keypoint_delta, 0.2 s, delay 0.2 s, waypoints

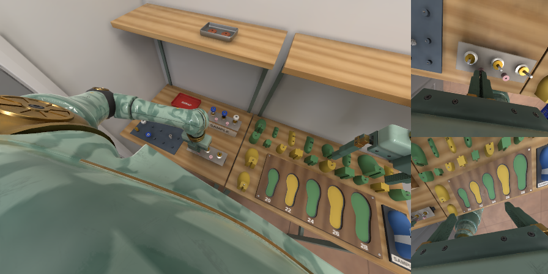R 402 339 113, 0 100 0, 84 0 -54, 110. L -35 565 272, 0 100 0, 90 0 -44, 4. Base. Head 32 59. Camera 631, 0 86 51, 100 0 0

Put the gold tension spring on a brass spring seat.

R500500500 L472493512520501491481501510
